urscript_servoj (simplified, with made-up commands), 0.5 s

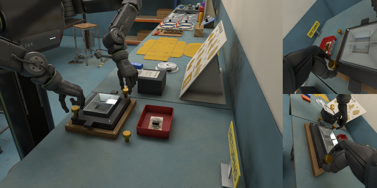R joints 121 53 -145 128 66 -21 30, 417 -151 76, -1 -1 -100, 58 82 -1, 21, tips 13 16 104, 12 63 105, 6 36 62, -8 34 54, -17 33 49. L joints 101 33 -119 115 48 -50 78, 498 48 77, 0 0 -100, -91 42 0, 21, tips 12 -16 104, 13 -63 105, 5 -36 62, -8 -34 54, -18 -33 48. Torso joints 661. Base. Camera 929 -600 473, -43 77 -47, 87 49 -1
right: servoj([2.1038, 0.9259, -2.5370, 2.2357, 1.1449, -0.3676, 0.5184])
right: rq_move(188)
right: set_thumb([0.013, 0.016, 0.104])
right: set_index([0.012, 0.063, 0.105])
right: set_middle([0.006, 0.036, 0.062])
right: set_ring([-0.008, 0.034, 0.054])
right: set_little([-0.017, 0.033, 0.049])
left: servoj([1.7578, 0.5752, -2.0801, 2.0083, 0.8373, -0.8665, 1.3598])
left: rq_move(189)
left: set_thumb([0.012, -0.016, 0.104])
left: set_index([0.013, -0.063, 0.105])
left: set_middle([0.005, -0.036, 0.062])
left: set_ring([-0.008, -0.034, 0.054])
left: set_little([-0.018, -0.033, 0.048])
set_torso([0.661])
set_base([0.000, 0.000, 0.0000])

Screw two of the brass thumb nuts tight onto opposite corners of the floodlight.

right: servoj([1.7406, 0.9382, -2.0664, 1.8975, 2.2076, -0.8716, -1.2388])
right: rq_move(186)
right: set_thumb([0.012, 0.016, 0.104])
right: set_ring([-0.008, 0.033, 0.056])
right: set_little([-0.017, 0.033, 0.050])
left: servoj([1.7686, 0.2992, -2.0703, 1.9054, 1.0271, -1.4263, 2.1788])
left: rq_move(187)
left: set_thumb([0.013, -0.016, 0.104])
left: set_ring([-0.008, -0.034, 0.055])
left: set_little([-0.017, -0.033, 0.050])
set_base([0.000, 0.000, -0.0001])
